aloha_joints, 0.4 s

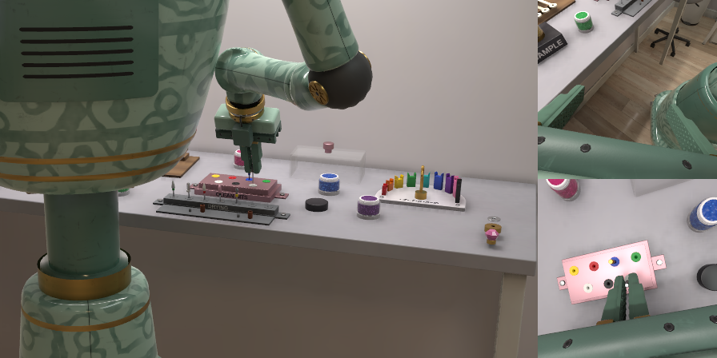R joints 1 27 -19 97 34 -87 78, 397 -325 62, 32 -18 -93, -49 -87 0, 6. L joints 7 36 -38 84 107 -59 94, 333 148 61, 9 -77 -63, -98 5 -20, 110. Torso joints 517. Base. Camera -1159 29 554, 92 -23 -31, -24 -97 2
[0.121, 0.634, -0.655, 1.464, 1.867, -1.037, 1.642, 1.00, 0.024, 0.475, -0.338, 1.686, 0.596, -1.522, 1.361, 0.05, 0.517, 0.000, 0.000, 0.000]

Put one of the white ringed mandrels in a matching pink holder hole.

[0.121, 0.633, -0.655, 1.463, 1.867, -1.037, 1.642, 1.00, 0.027, 0.474, -0.341, 1.670, 0.590, -1.505, 1.355, 0.00, 0.517, 0.000, 0.000, 0.000]
